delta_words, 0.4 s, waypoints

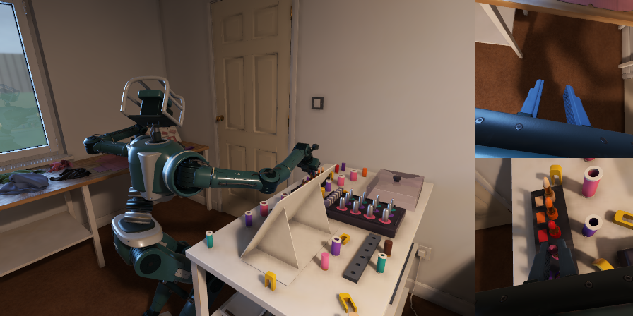R 380 500 1300, 39 77 50, 78 1 -62, 14. L -678 464 1684, -33 86 38, 75 0 66, 33. Base. Camera 603, -1 30 96, 100 3 0

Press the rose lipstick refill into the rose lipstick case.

R right 1 down 9 away 2 ccw 1 close 7 L right 0 ccw 1 tipright 1 B500500500
